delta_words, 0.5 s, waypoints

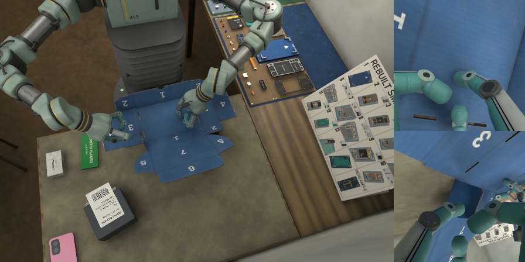R -175 843 357, 71 71 4, 58 -61 53, 9, tips 0 0 147, 17 9 108, -16 10 109. L 5 902 474, -45 89 -7, -82 -39 41, 9, tips 0 0 146, 16 -9 108, -16 -9 108. Base. Camera 1769, 6 91 41, 100 -7 0

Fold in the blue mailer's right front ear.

R left 73 down 19 away 66 tipaway 20 cw 6 tipleft 4t500500500i500500500m500500500 L left 1 down 9 away 3 tipaway 1 open 3t500504503i500500500m500500500 B500500500
